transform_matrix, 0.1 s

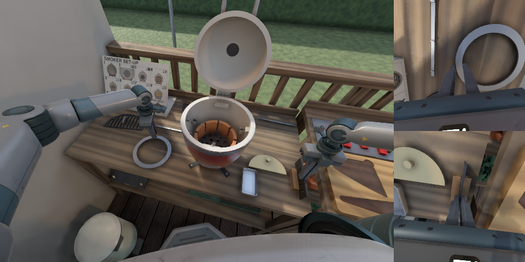R 314 -512 60, -19 9 -98, -41 -91 0, 5. L 666 129 43, 0 1 -100, -99 16 0, 20. Base. Head -9 52. Camera 130 -15 718, 61 -10 -79, -16 -99 0
right matrix: 0.893 -0.407 -0.192 0.314 -0.398 -0.914 0.086 -0.512 -0.210 0.000 -0.978 0.060; gripper: 0.005
left matrix: -0.156 -0.988 0.002 0.666 -0.988 0.156 0.006 0.129 -0.007 -0.001 -1.000 0.043; gripper: 0.020
base: 0.000 0.000 0.000
head: -0.164 0.907

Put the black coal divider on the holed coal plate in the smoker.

right matrix: 0.906 -0.375 -0.196 0.320 -0.366 -0.927 0.080 -0.508 -0.212 -0.001 -0.977 0.106; gripper: 0.000
left matrix: -0.156 -0.988 0.003 0.666 -0.988 0.156 0.005 0.129 -0.005 -0.002 -1.000 0.043
head: -0.162 0.906
